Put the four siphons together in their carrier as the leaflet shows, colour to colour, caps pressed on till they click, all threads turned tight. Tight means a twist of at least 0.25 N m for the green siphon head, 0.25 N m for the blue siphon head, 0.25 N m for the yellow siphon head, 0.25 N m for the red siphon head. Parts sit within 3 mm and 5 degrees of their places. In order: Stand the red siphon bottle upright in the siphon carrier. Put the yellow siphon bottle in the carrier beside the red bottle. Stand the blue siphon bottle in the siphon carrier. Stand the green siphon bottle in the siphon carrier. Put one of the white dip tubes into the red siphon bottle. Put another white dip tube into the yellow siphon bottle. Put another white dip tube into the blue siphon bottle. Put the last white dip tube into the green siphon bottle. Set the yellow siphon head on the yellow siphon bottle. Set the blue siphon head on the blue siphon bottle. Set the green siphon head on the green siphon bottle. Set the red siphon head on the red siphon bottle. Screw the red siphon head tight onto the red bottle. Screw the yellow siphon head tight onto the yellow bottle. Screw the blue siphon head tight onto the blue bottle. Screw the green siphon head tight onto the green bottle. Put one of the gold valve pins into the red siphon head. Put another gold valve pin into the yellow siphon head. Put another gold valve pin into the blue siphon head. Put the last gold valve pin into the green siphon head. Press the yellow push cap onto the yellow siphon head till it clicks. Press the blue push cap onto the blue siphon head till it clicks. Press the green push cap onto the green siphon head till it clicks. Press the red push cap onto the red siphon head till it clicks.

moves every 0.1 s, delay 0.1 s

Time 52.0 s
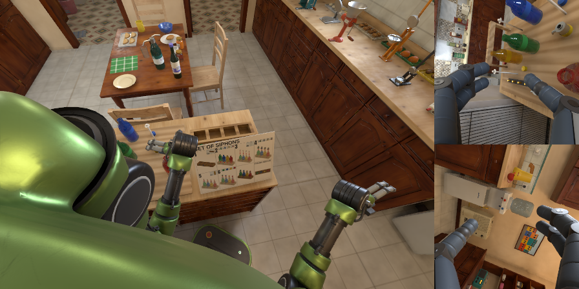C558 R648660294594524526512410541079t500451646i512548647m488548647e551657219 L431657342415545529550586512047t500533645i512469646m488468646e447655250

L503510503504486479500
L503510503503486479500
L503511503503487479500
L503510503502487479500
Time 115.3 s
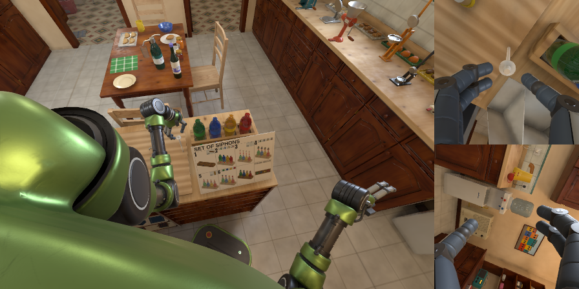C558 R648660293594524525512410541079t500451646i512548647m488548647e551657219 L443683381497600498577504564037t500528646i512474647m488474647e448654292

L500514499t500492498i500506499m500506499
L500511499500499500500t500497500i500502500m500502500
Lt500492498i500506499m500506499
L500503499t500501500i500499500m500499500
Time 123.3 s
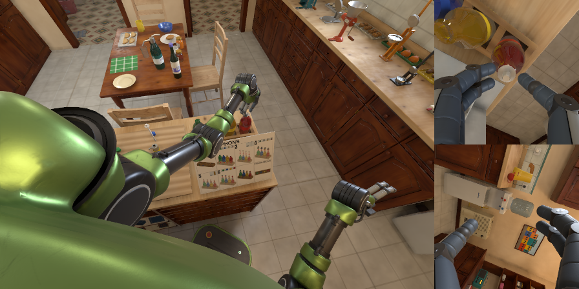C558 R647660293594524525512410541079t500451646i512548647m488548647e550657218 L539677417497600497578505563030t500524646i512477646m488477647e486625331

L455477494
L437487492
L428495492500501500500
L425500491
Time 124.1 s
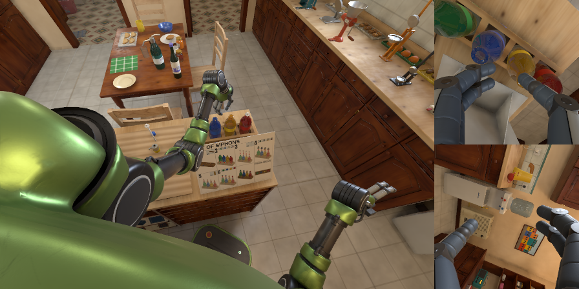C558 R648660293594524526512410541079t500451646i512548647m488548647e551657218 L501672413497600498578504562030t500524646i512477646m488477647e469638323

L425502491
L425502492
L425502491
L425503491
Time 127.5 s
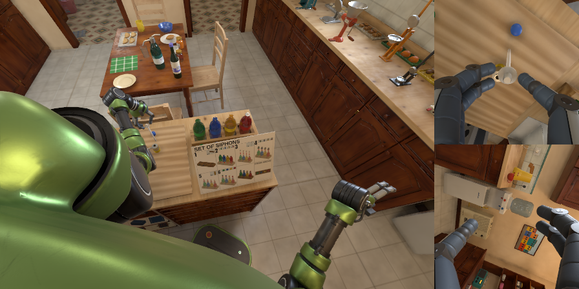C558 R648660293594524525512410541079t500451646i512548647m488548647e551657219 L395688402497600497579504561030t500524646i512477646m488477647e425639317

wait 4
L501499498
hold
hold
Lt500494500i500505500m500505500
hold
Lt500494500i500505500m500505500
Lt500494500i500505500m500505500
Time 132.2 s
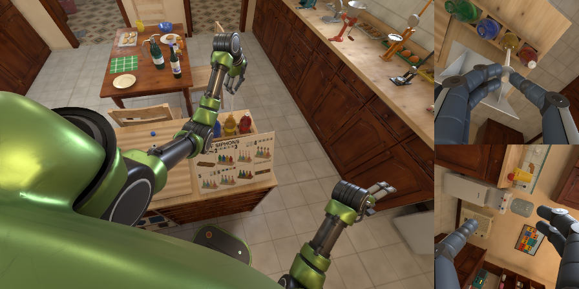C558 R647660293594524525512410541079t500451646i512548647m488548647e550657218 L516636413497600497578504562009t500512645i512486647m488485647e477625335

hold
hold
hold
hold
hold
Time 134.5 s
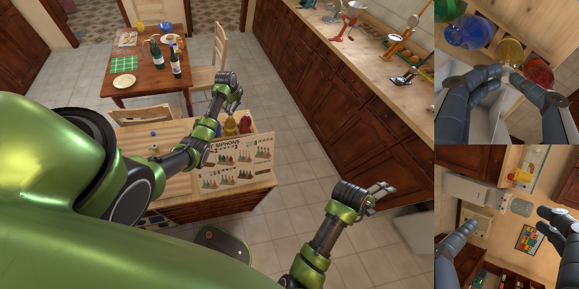C558 R648660293594524526512410541079t500451646i512548647m488548647e550657218 L516675413495600497578506562009t500512645i512486647m488485647e474635325

L500508499
hold
hold
hold
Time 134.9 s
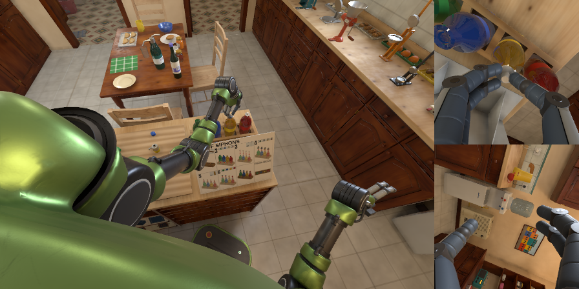C558 R648660293594524525512410541079t500451646i512548647m488548647e550657218 L516679413495600497578506562009t500512645i512486647m488485647e474636324

hold
Lt500494497i500505497m500506497
Lt500505500i500497499m500498499
Lt500511501i500492500m500492500
Lt500513501i500491500m500491500
Lt500509501i500493501
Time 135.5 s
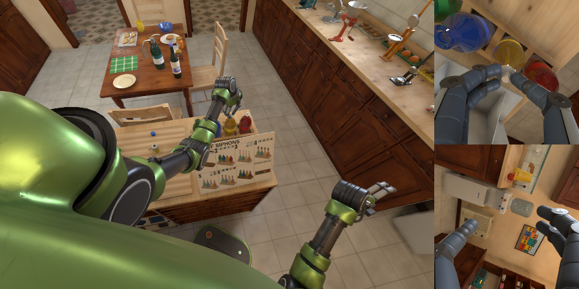C558 R648660293594524525512410541079t500451646i512548647m488548647e550657218 L516679413495600497578505562016t500516645i512483646m488483646e474636324

Lt500503500i500497500m500497500
hold
L499497499
L499486499
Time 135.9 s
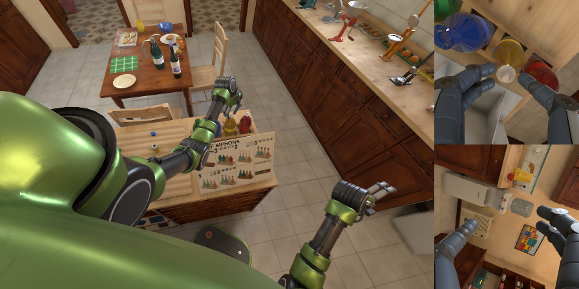C558 R648660293594524525512410541079t500451646i512548647m488548647e550657218 L516679413495600497578505562030t500524646i512477646m488477646e474636324

L497474498499499500500
L484464497500497499500
L468462496500495500500
L449471494500492500500
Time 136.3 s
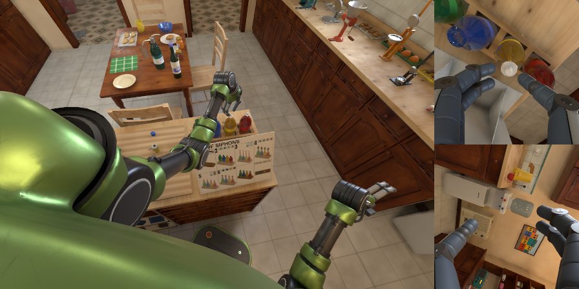C558 R648660293594524525512410541079t500451646i512548647m488548647e550657218 L513672413496600497577505563030t500524645i512477646m488477646e473636325

L436482493500490500500
L428493492499488500500
L425498492499488500500
L425501492499488500500
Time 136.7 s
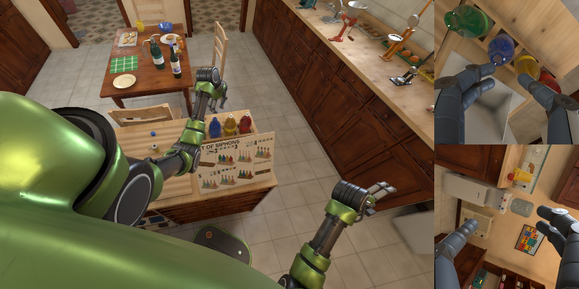C558 R648660293594524526512410541079t500451646i512548647m488548647e551657219 L494666411496600497570505572030t500524645i512477646m488477646e466639322

L425502492500488500500
L425503491500488500500
L424503491500487501500
L424502492500487501500
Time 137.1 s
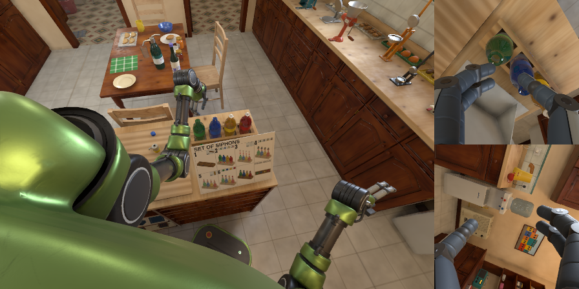C558 R648660293594524526512410541079t500451646i512548647m488548647e551657219 L470667409498600496559505580030t500524645i512477646m488477646e456643318

L424502492500488501500
L425502492500488500500
L425502492500488500500
L425502491500488500500
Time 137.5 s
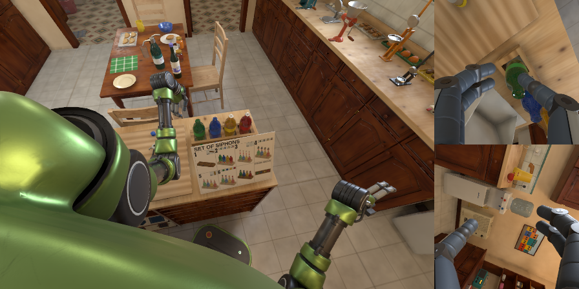C558 R648660293594524526512410541079t500451646i512548647m488548647e551657219 L445668407498600496547505588030t500524645i512477646m488477646e448645315

L425502491500488501500
L425502491501488501500
L425502492501487501500
L425502492500487500500
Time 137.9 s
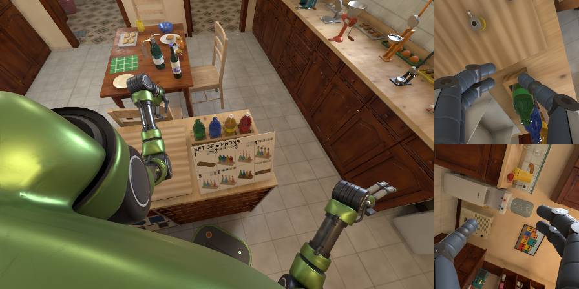C558 R648660293594524526512410541079t500451646i512548647m488548647e551657219 L421669404499600496535505594030t500524645i512477646m488477646e440645314

L425501492500488500500
L425502491500488500500
L425502491500488501500
L425502491501487501500
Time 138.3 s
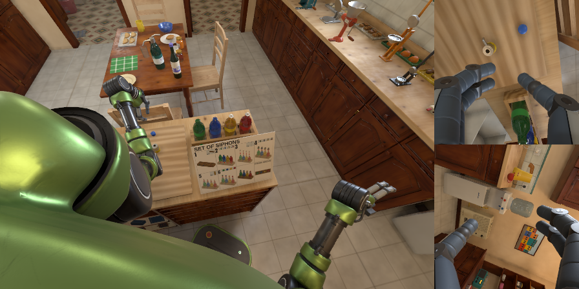C558 R648660293594524526512410541079t500451646i512548647m488548647e551657219 L397670402500600495522505597030t500524645i512477646m488477646e431642314

L425501491501488501500
L425501491501488501500
L426501491500488501500
L426502491500487501500
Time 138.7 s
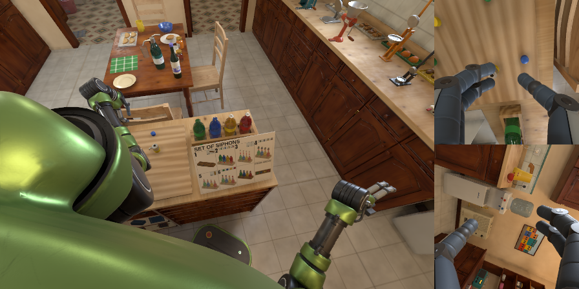C558 R648660293594524526512410541079t500451646i512548647m488548647e551657219 L372671400500600496508504600030t500524645i512477646m488477646e420638316

L426502491500488501500
L425502491501488500500
L427503491501488500500
L432507492501489501500
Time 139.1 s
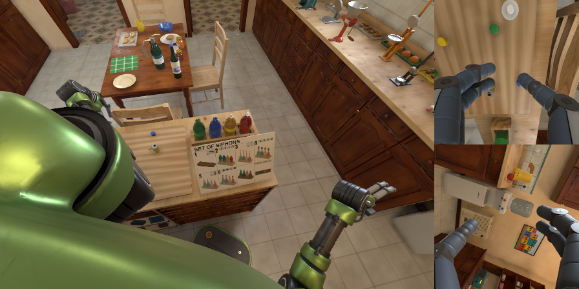C558 R648660293594524526512410541079t500451646i512548647m488548647e551657219 L348672398501600496494504600030t500524645i512477646m488477646e408629319

L442513493500490501500
L461520494
L480524496500496501500
L493520497
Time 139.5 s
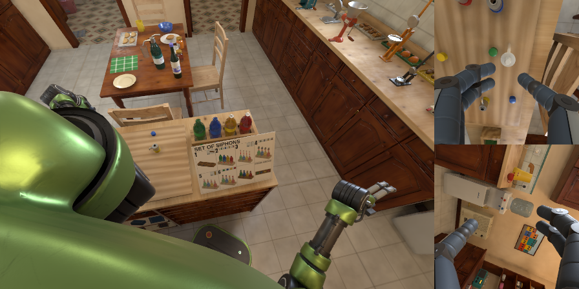C558 R648660293594524526512410541079t500451646i512548647m488548647e552657219 L331677396502600496484505599030t500524645i512477646m488477646e397617321

hold
hold
hold
hold
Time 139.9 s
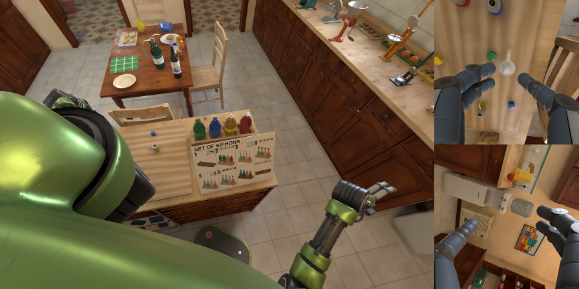C558 R648660293594524525512410541079t500451646i512548647m488548647e551657219 L330681395501600496483504598030t500524645i512477646m488477646e395615322

hold
hold
hold
L502498499
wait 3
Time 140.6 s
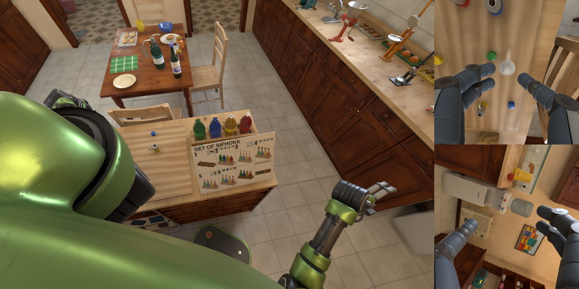C558 R648660293594524525512410541079t500451646i512548647m488548647e551657219 L330681396501600496483504599030t500524645i512477646m488477646e395615322

L502504498
L502509498
L502514498
L501515498
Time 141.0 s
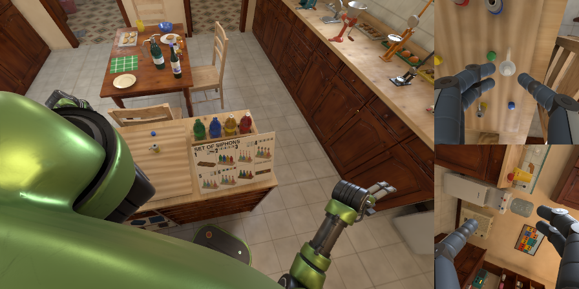C558 R648660293594524525512410541079t500451646i512548647m488548647e551657219 L330683396501600496483504598030t500524645i512477646m488477646e396616322

L501513498
L501510498
hold
hold
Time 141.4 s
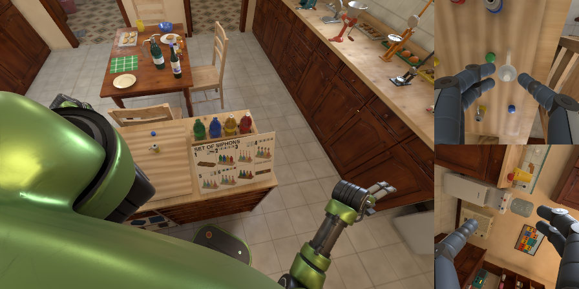C558 R648660293594524525512410541079t500451646i512548647m488548647e552657219 L330688395501600496483504598030t500524645i512477646m488477646e395614322

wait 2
Lt500496500i500504500m500504500
Lt500495500
Lt500495500i500504500m500504500
Lt500495500i500504500m500504500
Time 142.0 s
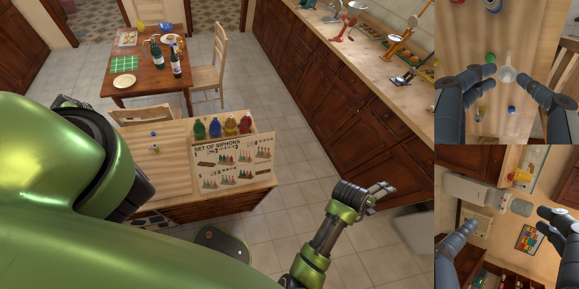C558 R648660293594524525512410541079t500451646i512548647m488548647e551657219 L330688396501600496483504599024t500521645i512479646m488479646e395614322

Lt500495500i500504500m500504500
L501499499t500495500i500504500m500504500
Lt500495500i500504500m500504500
Lt500499500i500505500m500505500
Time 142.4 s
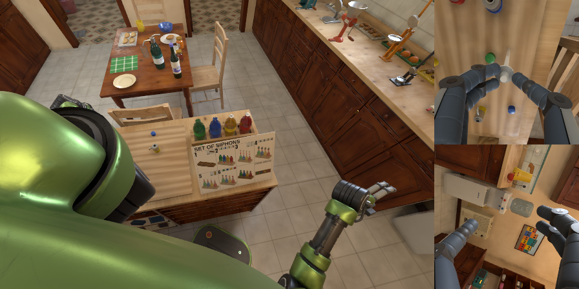C558 R648660293594524525512410541079t500451646i512548647m488548647e551657219 L330688396501600496483504599014t500515646i512484646m488484646e395614322

Lt500496498i500502499m500503499
Lt500493497i500505498m500505498
L501497498t500489495i500507497m500507497
L503487498501501500500i500507497
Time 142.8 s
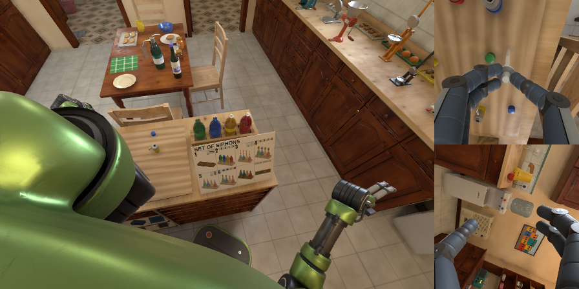C558 R648660293594524525512410541079t500451646i512548647m488548647e551657219 L330688396501600496483504599010t500513645i512486646m488486647e395614323

L508475499501502500500
L525468500500504500500
L546466501500507500500
L562469502500509500500t500491496
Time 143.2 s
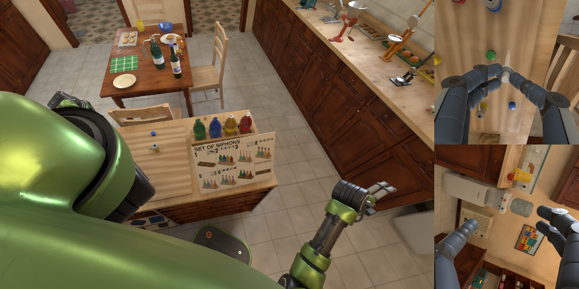C558 R648659293594524525512410541079t500451646i512548647m488548647e552657219 L333682396501600496485504599009t500512644i512486646m488485647e398619321

L569471503500511500500
L572472503500511500500
L572473503499511499500
L572474503499511499500
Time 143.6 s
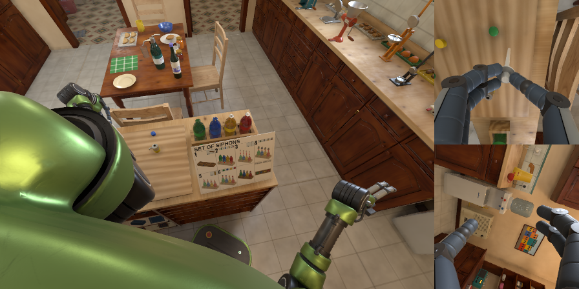C558 R648660293594524525512410541079t500451646i512548647m488548647e551657219 L353673397499600497496503600009t500512644i512486646m488485647e410631317

L572474504499511499500
L572474504500511499500
L572473504500512499500
L572474503500512499500
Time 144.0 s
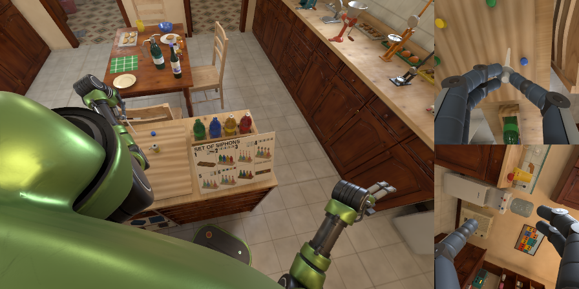C558 R648660293594524525512410541079t500451646i512548647m488548647e551657219 L376665399499600496508504600009t500512644i512486646m488485647e420638316

L572473504500512500500
L572474503500511500500
L572473504500511500500
L572474503500511499500
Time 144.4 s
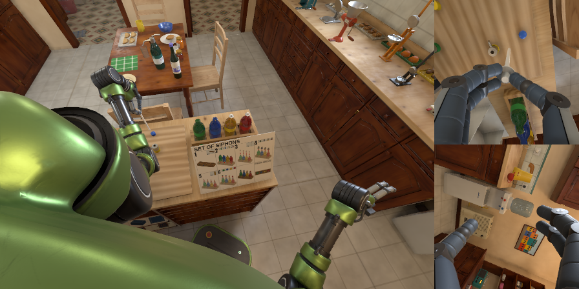C558 R648660293594524525512410541079t500451646i512548647m488548647e551657219 L399656401498600497521504598009t500512644i512486646m488485647e429640317

L572474504500511499500
L571474503499511499500
L571473503499511499500
L571473503500511500500
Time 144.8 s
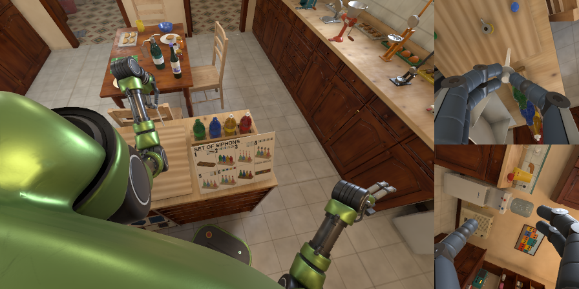C558 R648660293594524525512410541079t500451646i512548647m488548647e551657219 L422648403498600497533504594009t500512644i512486646m488485647e437641320

L572473504500511500500
L572474504500511500500
L572474504500511499500
L572476503500511499500
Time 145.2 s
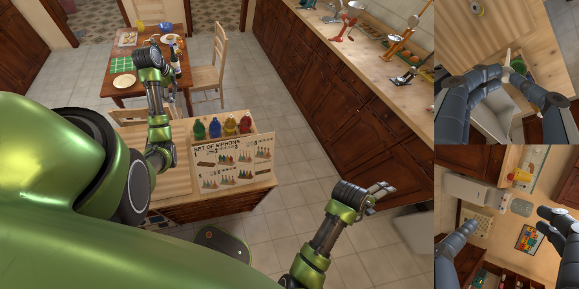C558 R648660293594524525512410541079t500451646i512548647m488548647e551657219 L445640405497600496544504589009t500512644i512486646m488485647e446638325

L572479503500511499500
L573486503500512500500
L573491504500512500500
L571496503500511499500
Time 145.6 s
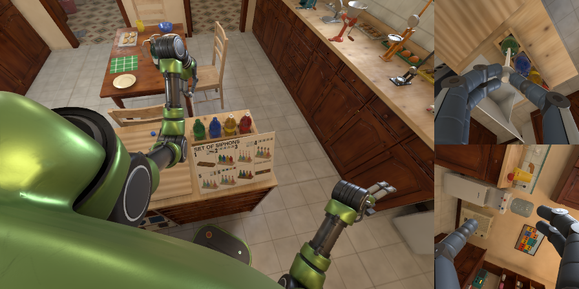C558 R648660293594524525512410541079t500451646i512548647m488548647e551657219 L468633406497600497555504583009t500512644i512486646m488485647e456635330

L565500503500510499500
L548508502500507499500
L531514501501505500500
L515513500
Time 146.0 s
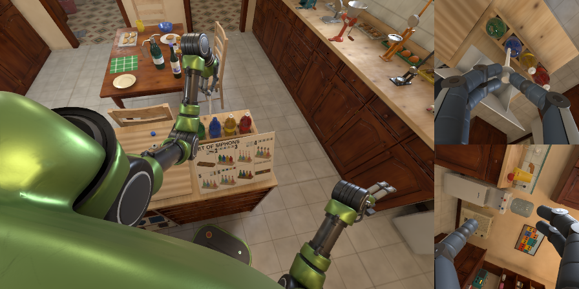C558 R648660293594524525512410541079t500451646i512548647m488548647e550657218 L489633408497600497565505576009t500512644i512486646m488485647e465632331

hold
hold
L500501498500500499500
hold
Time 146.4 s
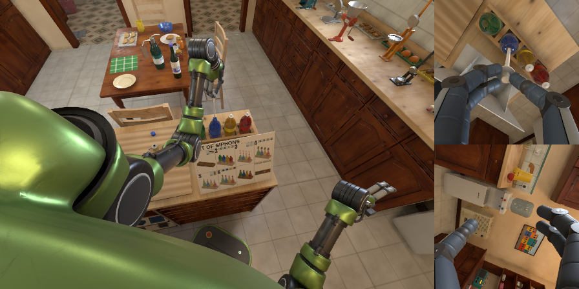C558 R648660293594524525512410541079t500451646i512548647m488548647e551657218 L493637408497600497566504575009t500512644i512486646m488485647e467633330

hold
hold
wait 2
L498499499
hold
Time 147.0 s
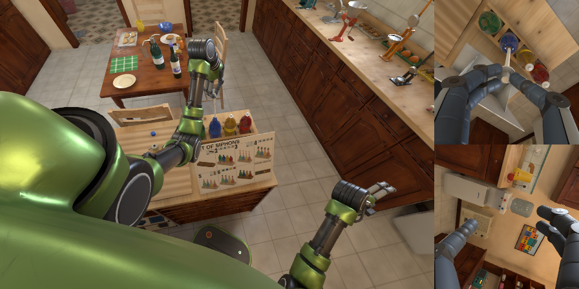C558 R648660293594524525512410541079t500451646i512548647m488548647e551657218 L493637408498600497566504575009t500512644i512486646m488485647e467633330

hold
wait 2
L500502499499500501500
L501505499
L501512499
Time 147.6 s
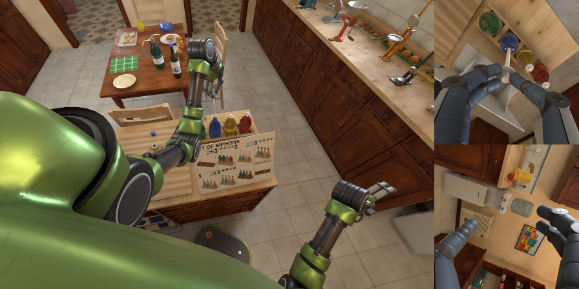C558 R648660293594524525512410541079t500451646i512548647m488548647e551657218 L492637408497600497566504575009t500512644i512486646m488485647e466633330

L501520498499500500500
L500534498
L500546498
L500557499
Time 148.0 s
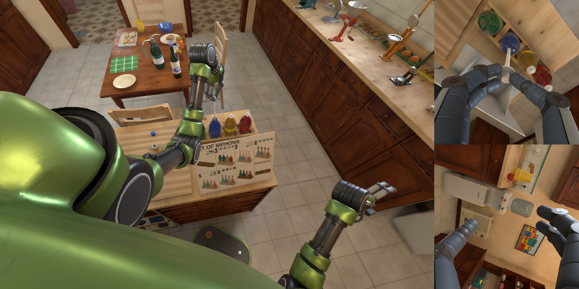C558 R648660293594524525512410541079t500451646i512548647m488548647e550657218 L493643408497600496566505575009t500512644i512486646m488485647e466635328

L500562499
L499564499
L499561498
L499552498
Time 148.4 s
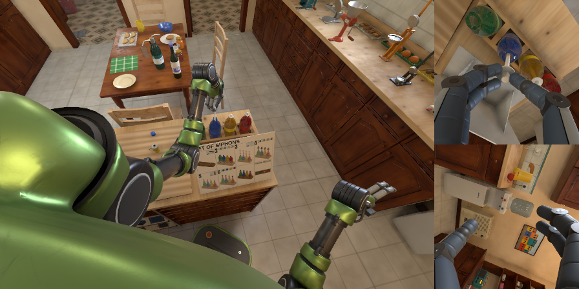C558 R648660293594524526512410541079t500451646i512548647m488548647e551657219 L493662408497600495566506575009t500512644i512486646m488485647e465641321

L500541499
L500528499
L500517499
hold
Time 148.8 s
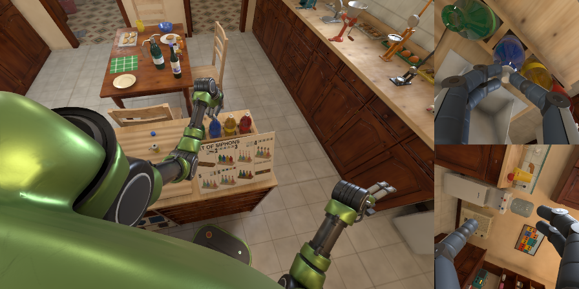C558 R648660293594524525512410541079t500451646i512548647m488548647e551657219 L493677408497600495566506575009t500512644i512486646m488485647e464643316

hold
hold
hold
hold
Lt500496498i500503498m500504498
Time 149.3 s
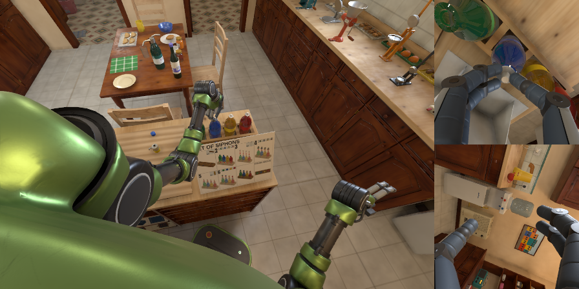C558 R648660293594524525512410541079t500451646i512548647m488548647e551657219 L493680408497600495566505575009t500512644i512486646m488485647e463644316

Lt500505500i500497499m500497499
Lt500511501i500492500m500492500
Lt500512501i500491501m500491500
Lt500509501m500494501
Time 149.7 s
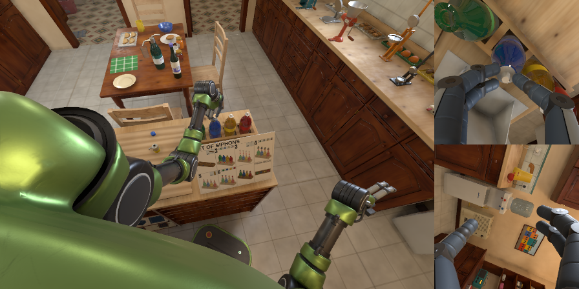C558 R648660293594524525512410541079t500451646i512548647m488548647e551657219 L493680408497600496566505575020t500519645i512481646m488481646e463644316

Lt500504501
Lt500501500i500499500
L500498499
L500487499
L497474498
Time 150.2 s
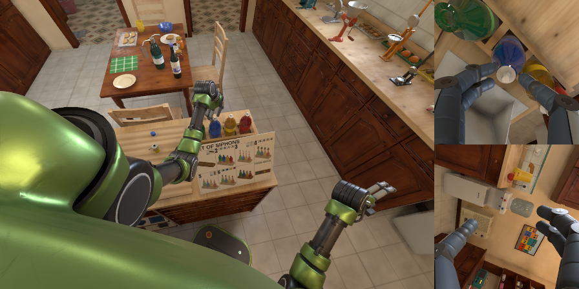C558 R648660293594524525512410541079t500451646i512548647m488548647e551657219 L493680408497600495566505575030t500524645i512477646m488477647e463644316

L486464492501499501500
L472462484501498501500
L457471475500496500500
L445482469500495500500
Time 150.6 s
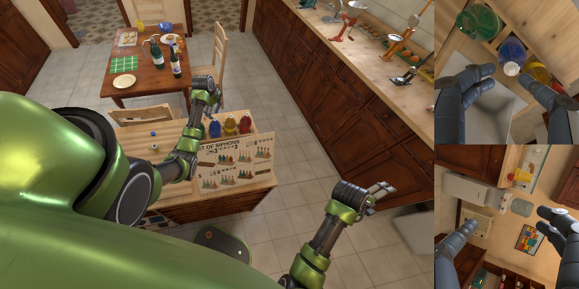C558 R648660293594524525512410541079t500451646i512548647m488548647e550657218 L489670407496600496565505575030t500524645i512477646m488477647e462644316

L438492466500494500500
L435498465500494500500
L435501464499494500500
L435502464499494500500
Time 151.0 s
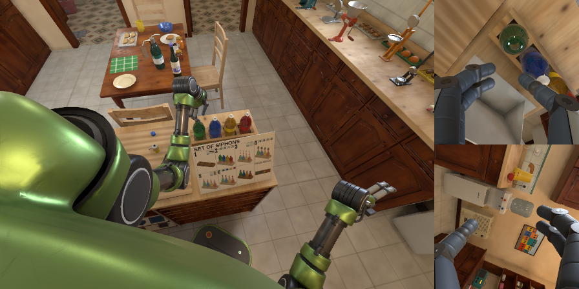C558 R648660293594524526512410541079t500451646i512548647m488548647e551657219 L471666397497600497561504579030t500524645i512477646m488477647e456649308

L435502464499494500500
L435503464500494501500
L435503464500494501500
L435503463500494501500
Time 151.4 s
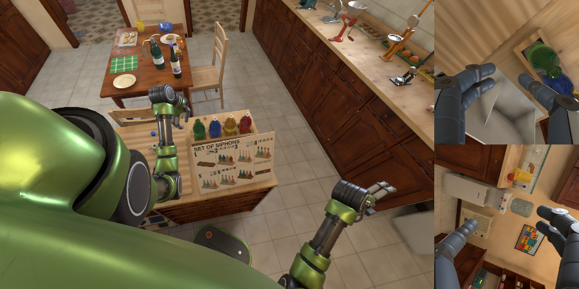C558 R648660293594524526512410541079t500451646i512548647m488548647e551657219 L450667386498600496555504583030t500524645i512477646m488477647e449653298

L435502463500494500500
L434502463500494500500
L434502464500494500500
L435503464499494501500
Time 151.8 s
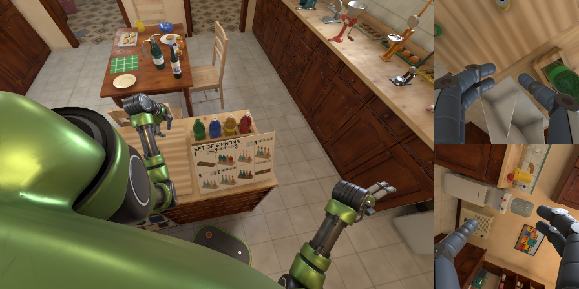C558 R648660293594524526512410541079t500451646i512548647m488548647e551657219 L429668374498600497550504587030t500524645i512477646m488477647e445655290

L435503464499494501500
L435503464500494501500
L435502464500494500500
L435502464500494500500
